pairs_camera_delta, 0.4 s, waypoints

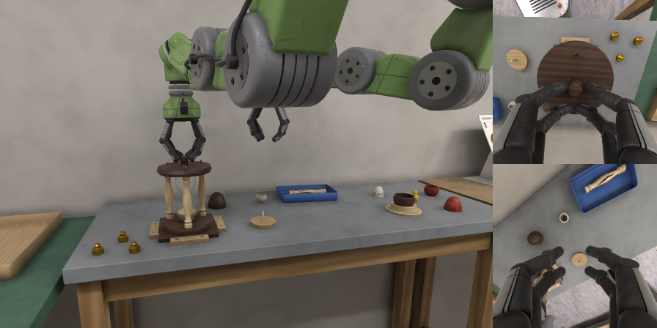R 65 -81 950, 0 98 19, 95 6 -31, 32, tips 19 -24 146, 18 24 146, -18 24 146, -18 -23 146. L -160 -22 830, 1 98 20, -97 5 -23, 23, tips 19 20 146, 18 -19 146, -18 -10 144, -18 8 144. Base. Camera 334, -1 -98 -20

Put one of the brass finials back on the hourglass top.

R: position x=+0 y=+0 z=+0 grip=+1 thumb thumb_x=+0 thumb_y=-1 thumb_z=+0 index index_x=+0 index_y=+0 index_z=+0 middle middle_x=+0 middle_y=-1 middle_z=+0 ring ring_x=+0 ring_y=+0 ring_z=+0 | L: position x=-8 y=-25 z=-8 rotation rx=+0.0 ry=-0.5 rz=+0.0 grip=+9 thumb thumb_x=+0 thumb_y=+5 thumb_z=+0 index index_x=+0 index_y=-5 index_z=+0 middle middle_x=+0 middle_y=-14 middle_z=+2 ring ring_x=+0 ring_y=+17 ring_z=+2 | base forward=+0 left=+0 turn_left=+0.0
